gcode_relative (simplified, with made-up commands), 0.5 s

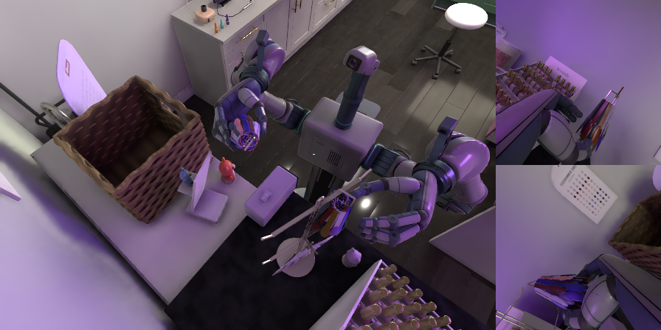R 535 -72 1691, 60 80 1, 79 -60 -11, 47, tips 15 14 122, 21 77 123, 4 75 123, -13 73 119, -28 71 107. L 540 171 1677, 61 -79 -11, -78 -57 -24, 42, tips 15 -19 122, 21 -76 123, 4 -76 123, -12 -78 119, -28 -80 107. Camera 768 135 2111, -38 -33 -86, -59 81 -5

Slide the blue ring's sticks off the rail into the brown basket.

T1 G91 G1 X-15.7 Y-106.7 Z0.5 A-17.3 B2.5 C-9.0 S32.2
T1 M100 (thumb) 1.4 0.4 -0.1
T2 G91 G1 X-13.7 Y-8.9 Z-32.3 A4.9 B5.5 C15.6 S43.2
